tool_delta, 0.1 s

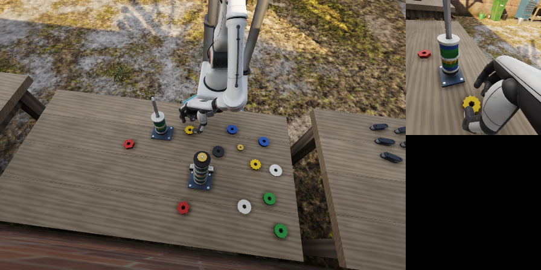R -38 808 502, -32 90 -30, -70 -1 72, 33, tips 22 29 162, 22 104 162, 9 62 105, -14 58 92, -30 55 84. Base. Camera 853, 3 87 49, 100 -4 0

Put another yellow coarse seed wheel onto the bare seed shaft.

R492497512502499500501t500500500i500500500r500499501l500500500 B500500500
